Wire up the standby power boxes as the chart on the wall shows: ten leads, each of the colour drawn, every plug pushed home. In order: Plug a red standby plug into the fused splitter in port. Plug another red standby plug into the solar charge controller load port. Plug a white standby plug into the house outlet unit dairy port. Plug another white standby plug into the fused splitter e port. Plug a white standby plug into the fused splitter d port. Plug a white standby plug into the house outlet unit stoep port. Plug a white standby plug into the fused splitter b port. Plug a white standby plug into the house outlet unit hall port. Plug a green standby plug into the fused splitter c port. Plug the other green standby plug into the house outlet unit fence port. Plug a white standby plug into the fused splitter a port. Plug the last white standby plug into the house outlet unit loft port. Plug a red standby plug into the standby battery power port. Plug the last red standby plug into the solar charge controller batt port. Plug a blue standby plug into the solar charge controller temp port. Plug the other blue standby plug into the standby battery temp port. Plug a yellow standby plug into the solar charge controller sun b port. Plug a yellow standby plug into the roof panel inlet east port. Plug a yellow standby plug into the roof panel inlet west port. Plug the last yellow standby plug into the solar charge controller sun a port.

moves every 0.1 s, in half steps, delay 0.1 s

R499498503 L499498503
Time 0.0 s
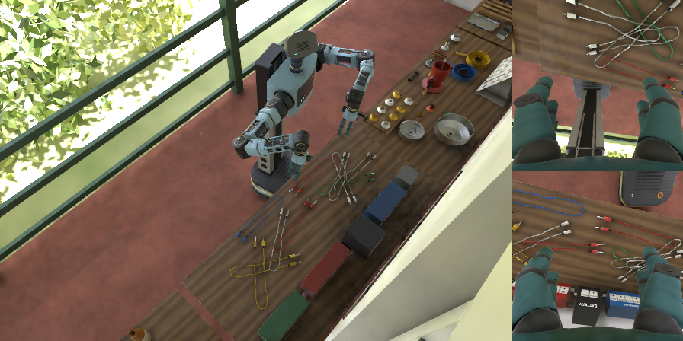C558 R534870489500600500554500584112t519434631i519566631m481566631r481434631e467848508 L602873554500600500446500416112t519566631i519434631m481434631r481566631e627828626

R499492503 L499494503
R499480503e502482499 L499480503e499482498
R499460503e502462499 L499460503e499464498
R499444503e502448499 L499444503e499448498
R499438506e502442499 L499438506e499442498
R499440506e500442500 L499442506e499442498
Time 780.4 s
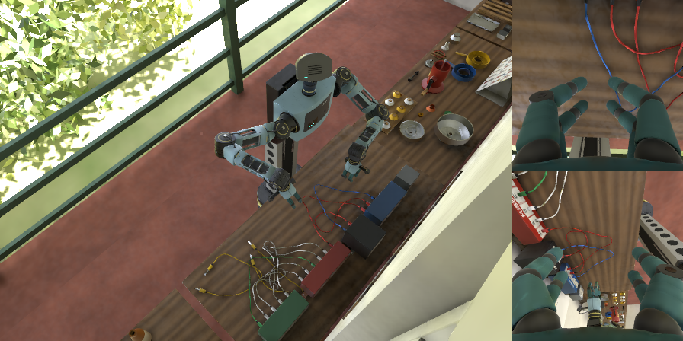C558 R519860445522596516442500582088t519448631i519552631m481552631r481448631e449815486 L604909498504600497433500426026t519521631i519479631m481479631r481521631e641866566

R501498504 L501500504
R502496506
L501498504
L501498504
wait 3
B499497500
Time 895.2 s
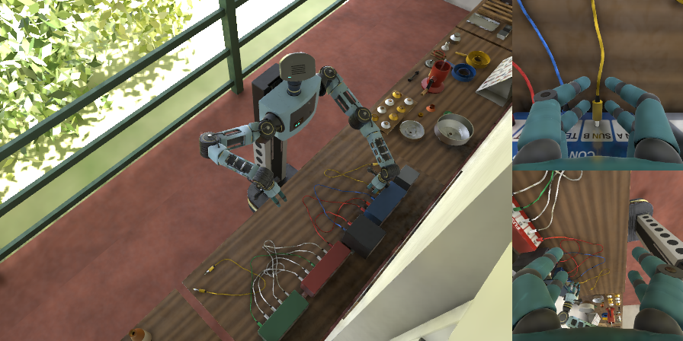C558 R503860447522596516442500581088t519448631i519552631m481552631r481448631e432816487 L637931492487598513570500571018t519517631i519483631m481482631r481518631e614855551

L497504509477500477500
L492504510481500482500
L493502507486500490500
hold
hold
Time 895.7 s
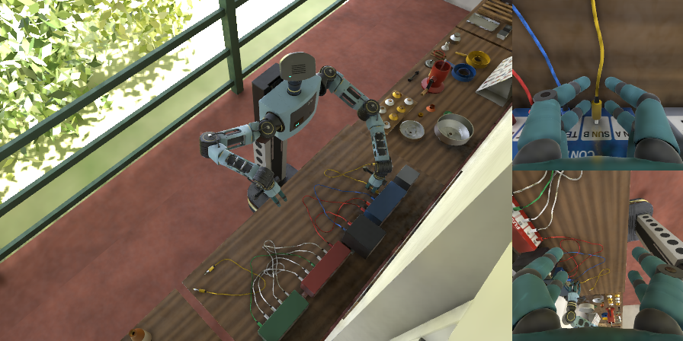C558 R503860447522596516442500581088t519448631i519552631m481552631r481448631e432816488 L637932492500600501570499571018t519517631i519483631m481483631r481518631e626854564

hold
hold
Lt500495500i500505500m500504500r500496500
hold
Lt500495500i500506500m500504500r500496500
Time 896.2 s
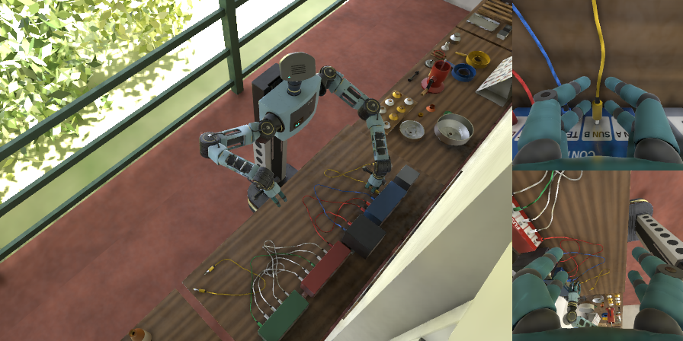C558 R503860447522596516442500581088t519448631i519552631m481552631r481448631e432816487 L637933492500600500570500571016t519516631i519484631m481484631r481517631e627854565

Lt500495500i500506500m500505500r500496500
Lt500495500i500505500m500499500r500501500
Lt500495500i500506500m500499500r500501500
Lt500495500i500506500
Lt500494500i500506500
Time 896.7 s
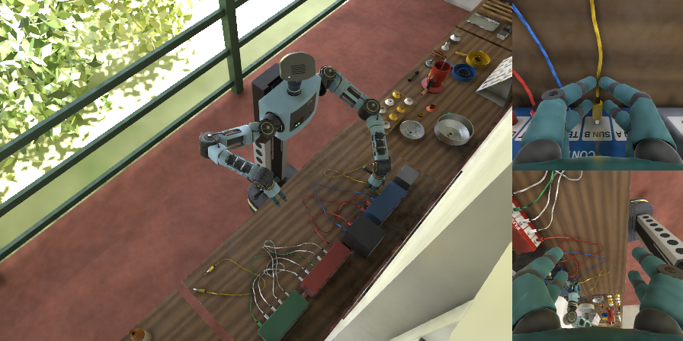C558 R503860447522596516442500581088t519448631i519552631m481552631r481448631e432816487 L637933492500600500570500571002t519509631i519491632m481485631r481515631e627854565

Lt500497499
Lt500488494i500517492m500515494r500486495
Lt500480488i500529482m500528486r500473487
Lt500473484i500537473m500535479r500466480
Li500536474
Lr500468480
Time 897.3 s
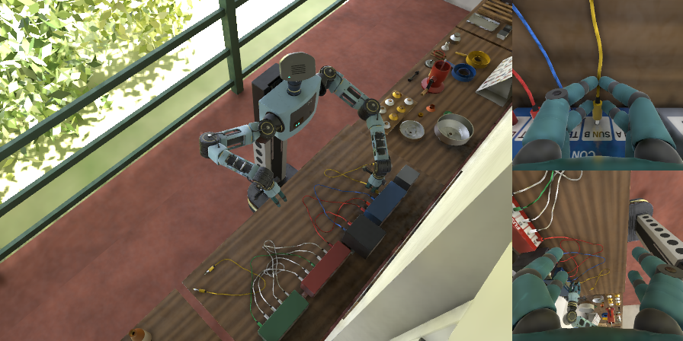C558 R503860447522596516442500581088t519448631i519552631m481552631r481448631e432816487 L637933492500600500570500571000t519509632i519493632m481488631r481512630e627854565

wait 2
L506498498
L510498493
L515498490
L517498486
L520500484
L522500483
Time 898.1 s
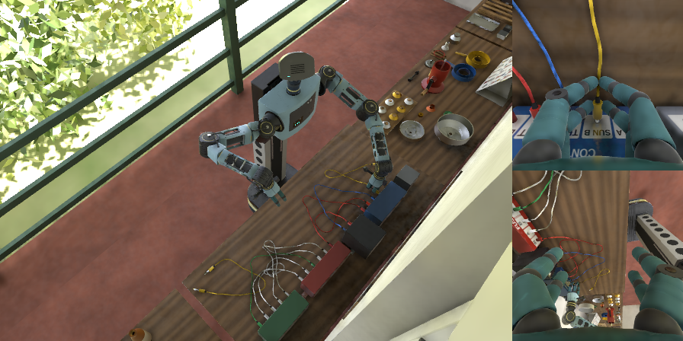C558 R502860448522596516441500581088t519448631i519552631m481552631r481448631e432816487 L638932491500600501570500571000t519509632i519493632m481488631r481512630e625854563

L520500484
L518500488
hold
L513500491
hold
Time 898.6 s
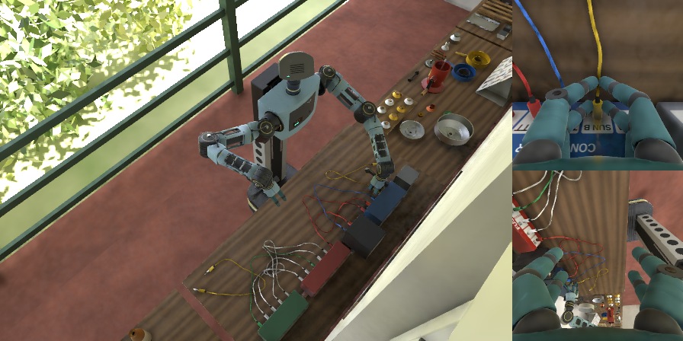C558 R502860448522596515441500581088t519448631i519552631m481552631r481448631e432816487 L640932490500600501570500571000t519509632i519493632m481488631r481512630e622855559

hold
hold
L508500497i500535475m500532480r500468481
L502500503t500482489i500525483m500524487r500477487
L501500504t500499496i500504494m500506496r500494496
L501496504t500511498i500488498m500493500r500507500
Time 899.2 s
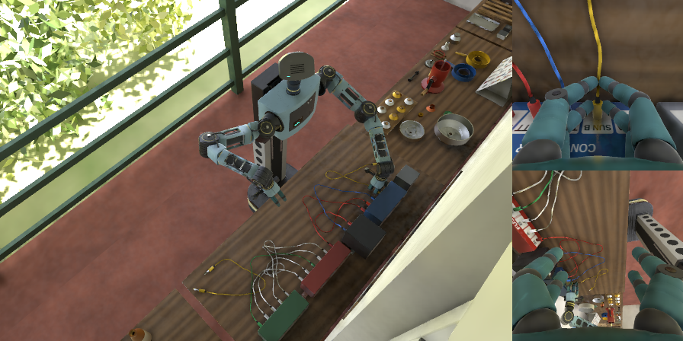C558 R502860448522596516442500581088t519448631i519552631m481552631r481448631e432816487 L640932490500600501570500571000t519509632i519493632m481488631r481512630e623855560

L501486504t500512500i500486500m500491501r500509501
L496470508t500512501i500485501m500491501r500509501
L478452522t500505501i500493501m500495501r500505501
L466440542500496500500t500501500i500498500m500499500r500501500
L466446578500478500500t500499500e560470585
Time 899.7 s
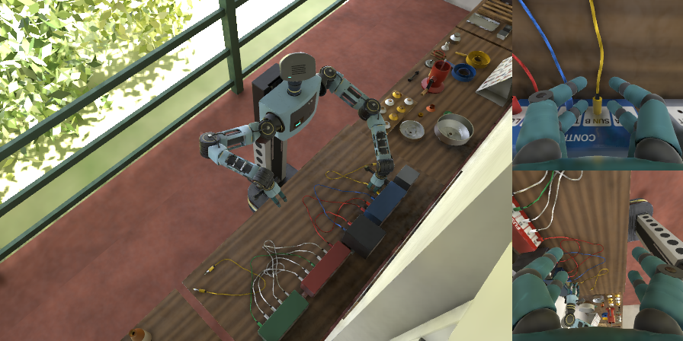C558 R503860447522596516442500581088t519448631i519552631m481552631r481448631e432816487 L638928491501600500570500571028t519522631i519478631m481478631r481522631e627853564

L478462614501458502500e563474612
L502480639503430505500e556484626
L524492647503410508500e544488634
L540504649503398508500
L545514646503396508500
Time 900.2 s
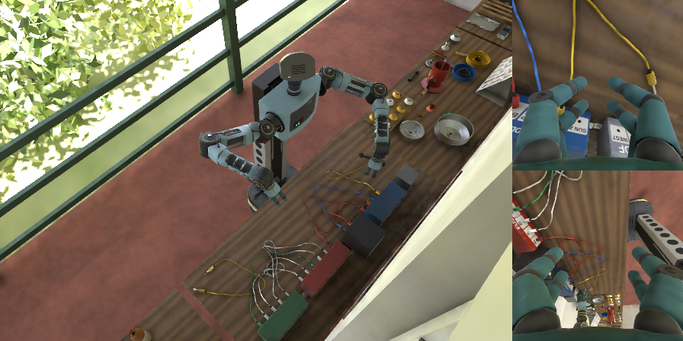C558 R503860447522596516442500581088t519448631i519552631m481552631r481448631e432816487 L637922514499600500537500593026t519521631i519479631m481479631r481521631e639848586

L539532623502416506500
L530548595503442505500
L518550563502468503500
L511544538
L505528521
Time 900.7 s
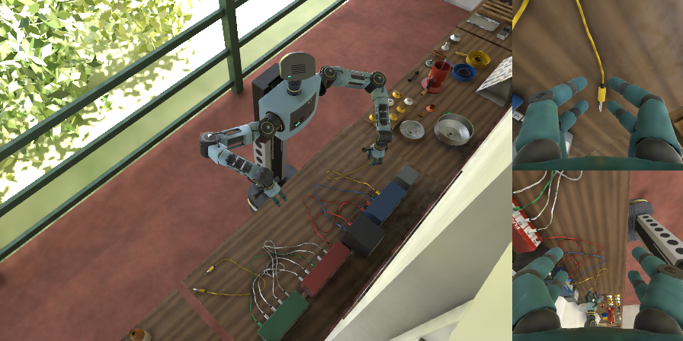C558 R503860447522596516442500581088t519448631i519552631m481552631r481448631e432816487 L644929535496600500491500600026t519521631i519479631m481479631r481521631e640849606

L502514511
hold
hold
hold
L498508501500502500500
L500518500500504500500
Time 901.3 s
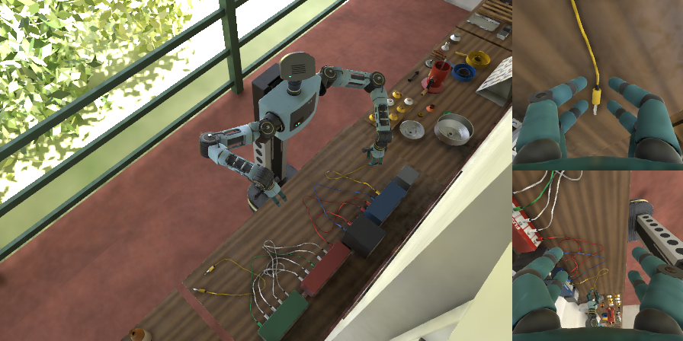C558 R503860447522596516442500581088t519448631i519552631m481552631r481448631e432816487 L644932536496600500490500599026t519521631i519479631m481479631r481521631e640850608

L500530500498508501500
L501536502498512501500
L499534503
L499528503
L498520501
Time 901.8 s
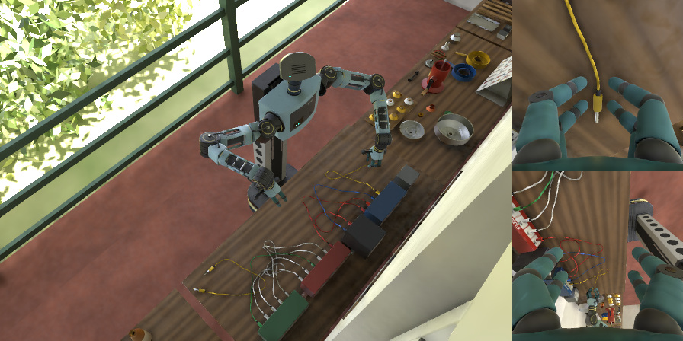C558 R503860447522596516442500581088t519448631i519552631m481552631r481448631e432816487 L645937536495600500495500600026t519521631i519479631m481479631r481521631e639852606

L498514501
hold
hold
hold
Lt500496500i500504500m500505500r500496500
hold
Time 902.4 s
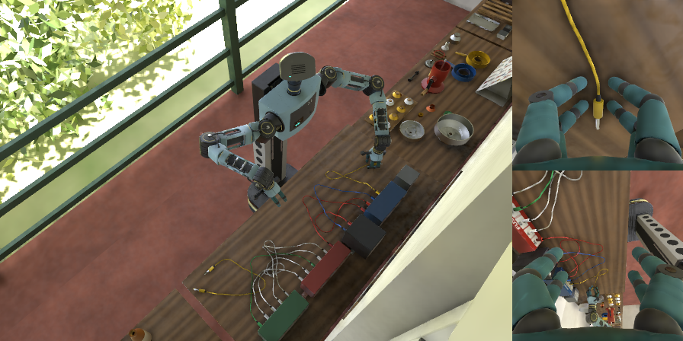C558 R503860447522596516442500581088t519448631i519552631m481552631r481448631e432816487 L644940536495600500496500600026t519521631i519479631m481479631r481521631e639854606

Lt500496500i500504500r500496500
Lt500496500i500504500m500505500r500496500
L501502504t500496500i500504500m500505500r500496500
Lt500496500i500504500m500505500r500496500
Lt500496500i500504500m500505500r500496500
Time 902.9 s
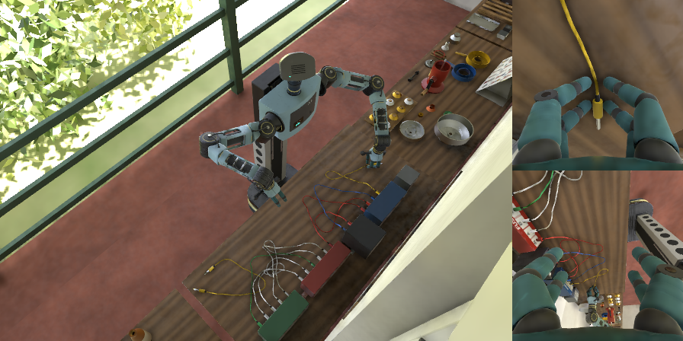C558 R503860447522596516442500581088t519448631i519552631m481552631r481448631e432816487 L644940536496600499496500600013t519514631i519485631m481484631r481515631e639854606

Lt500496500i500504500m500505500r500496500
Lt500496500i500504500m500501500r500501500
Lt500496500i500504500
Lt500496500i500505500
Lt500495500i500505500
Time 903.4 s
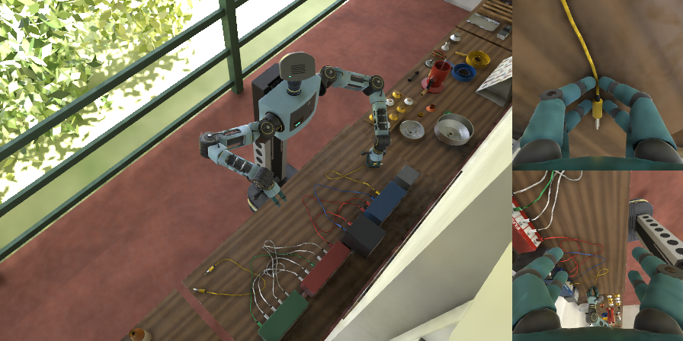C558 R503860447522596516442500581088t519448631i519552631m481552631r481448631e432816487 L644940536496600499496500600002t519508631i519490631m481485632r481515631e639854606

Lt500495500i500505500
Lt500494500i500506500
Lt500493499i500508499
Lt500493497i500510496m500508498r500493498
Lt500484491i500523488m500521491r500480492
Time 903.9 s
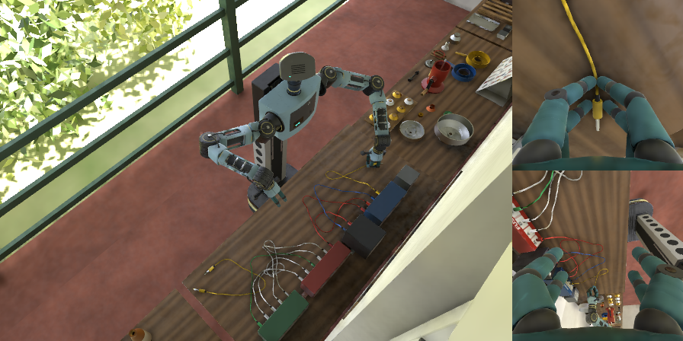C558 R503860447522596516442500581088t519448631i519552631m481552631r481448631e432816487 L644940536495600499496500600000t518506633i519490633m481485631r481515631e639854606

Lt500477486i500533478m500530483r500470484
Lt500475485i500535476m500531481r500469482
Lt500476485
Li500534477
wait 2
L499492503
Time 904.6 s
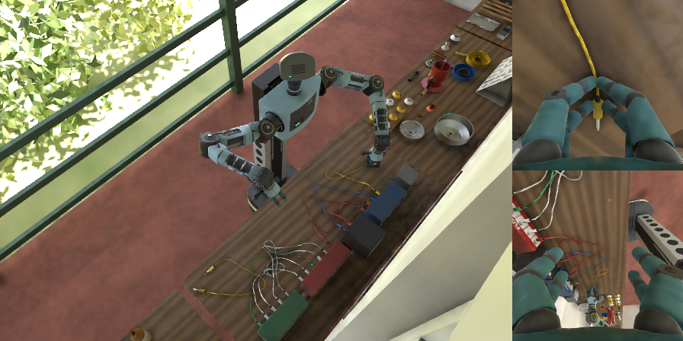C558 R503860447522596516442500581088t519448631i519552631m481552631r481448631e432816487 L644940536495600500496500600000t518505632i519492632m481488631r481512631e639854606

L502478503500502500500
L508458504
L516444506500510500500e508470512
L534446508499538503500
L553456510501568502500
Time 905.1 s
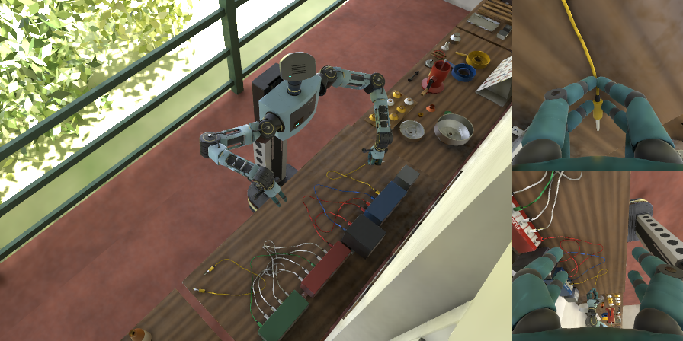C558 R503860447522596516442500581088t519448631i519552631m481552631r481448631e432816487 L646934536495600500499500600000t518505632i519492632m481488631r481512631e640851607

L562464509502592503500
L563468501501602502500
L562486488501596502500
L557504474501582502500
L548520468501554502500
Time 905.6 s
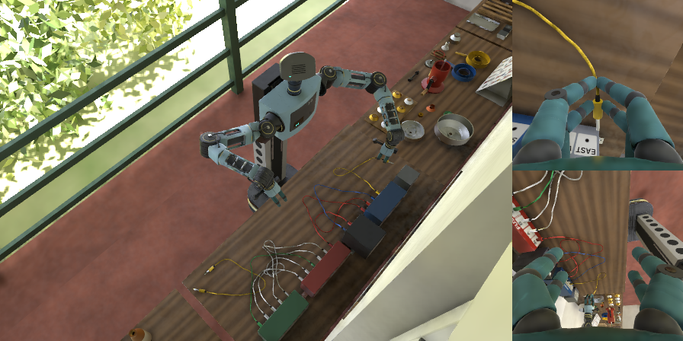C558 R503860447522596516442500581088t519448631i519552631m481552631r481448631e432816487 L658928536494600504557500582000t518505632i519492632m481488631r481512631e641848605

L541526468
L531524474
L519516482
L511510491
hold
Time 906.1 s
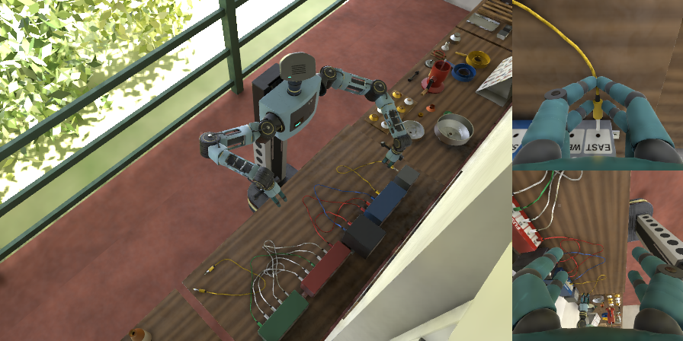C558 R503860447522596516442500581088t519448631i519552631m481552631r481448631e432816487 L666932531494600505571501570000t519505632i519492632m481488631r481512631e639851594

hold
L499500503499500498500
hold
hold
hold
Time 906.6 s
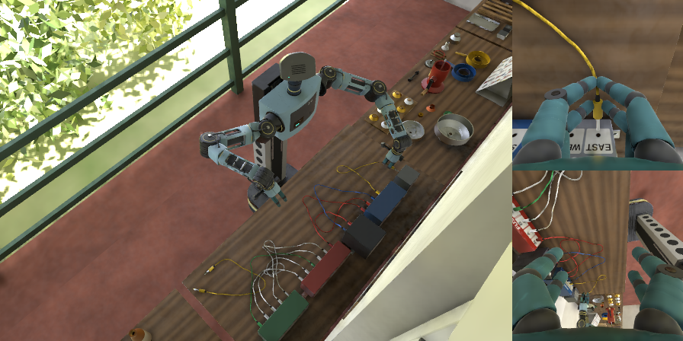C558 R503860447522596516442500581088t519448631i519552631m481552631r481448631e432816487 L666932530495600505571500570000t519505632i519492632m481488631r481512631e639851593

L504498499
L507496496
L508496494
L507496493
L507498493
L508498494
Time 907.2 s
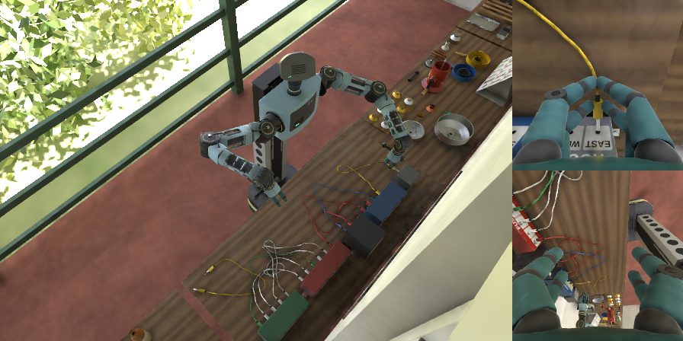C558 R503860447522596516442500581088t519448631i519552631m481552631r481448631e432816487 L667932529495600505571500570000t519505632i519492632m481488631r481512631e639851592

L510498493
L511498491
L511496488
L514496488
L514498488
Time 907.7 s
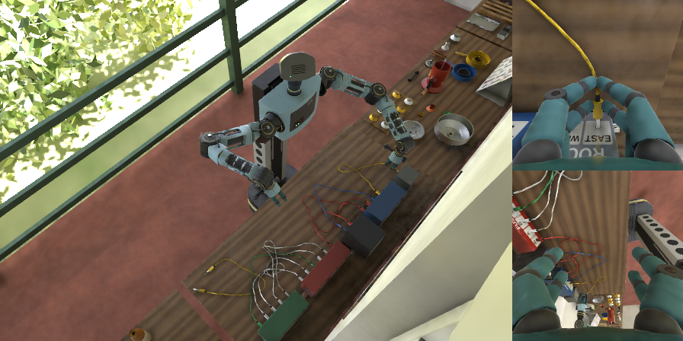C558 R503860447522596516442500581088t519448631i519552631m481552631r481448631e432816487 L669932527495600505571500570000t519505632i519492632m481488631r481512631e638852589

L514498488
L515498487
L515498487
L515498487
L518498483
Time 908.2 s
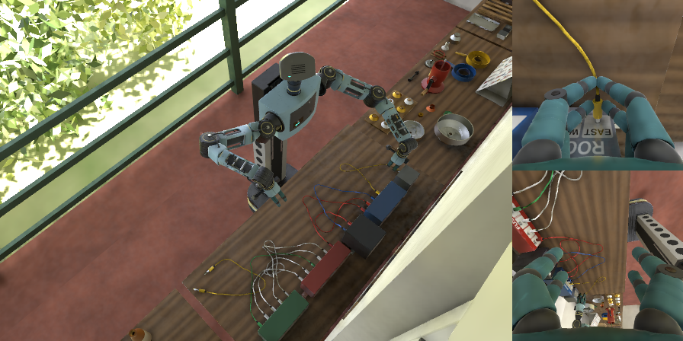C558 R502860447522596516441500581088t519448631i519552631m481552631r481448631e432816487 L671932525494600505571500570000t519505632i519492632m481488631r481512631e637852584

L519500482
L518500483
L514498488
hold
hold
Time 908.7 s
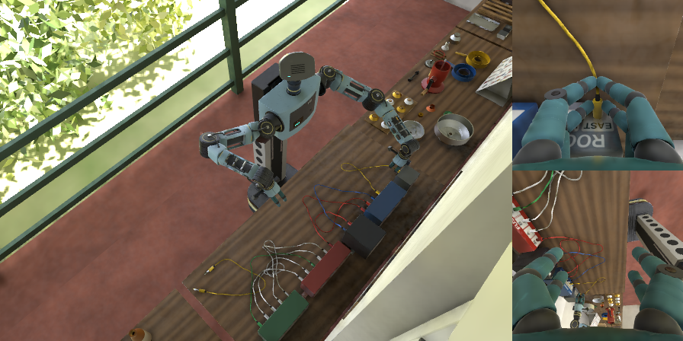C558 R502860447522596516441500581088t519448631i519552631m481552631r481448631e432816487 L673932523494600505571500570000t519505632i519492632m481488631r481512631e635853579

hold
hold
L505498497t500480488i500531481m500527485r500473485
L499498503t500494494i500515490m500514493r500486493
L499498503499500498500t500510498i500495497m500497499r500502499
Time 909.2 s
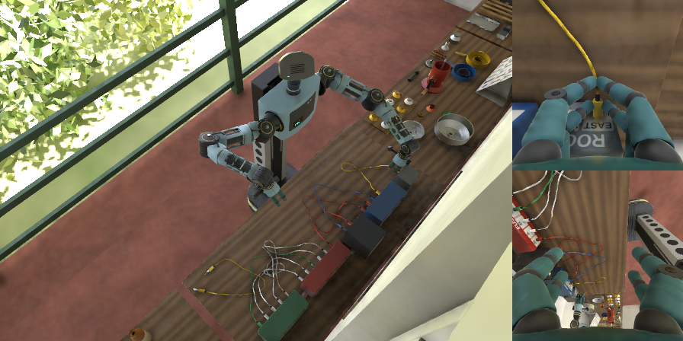C558 R502860448522596516442500581088t519448631i519552631m481552631r481448631e432816487 L673932523494600505571500570000t519505632i519492632m481488631r481513631e635853579

L499496503t500515499i500487499m500491500r500508500e507490510
L498484504t500515501i500485501m500490501r500509501
L491470511t500508501i500489501r500507501
L475454527i500496500m500497500r500503500
L452442540500504500500
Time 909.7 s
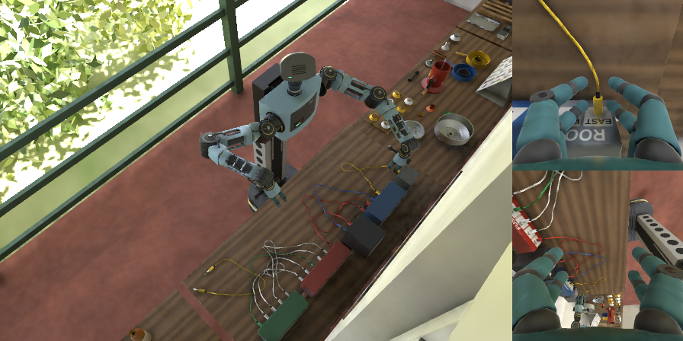C558 R503860447522596516442500581088t519448631i519552631m481552631r481448631e432816487 L673930523495600505571500570026t519521631i519480631m481479631r481521631e637851582

L414444526500516500500m500501500r500499500
L382454500500534500500t500499500
L361464466499562503500e504482502
L356472440499588503500
L357474427499608503500
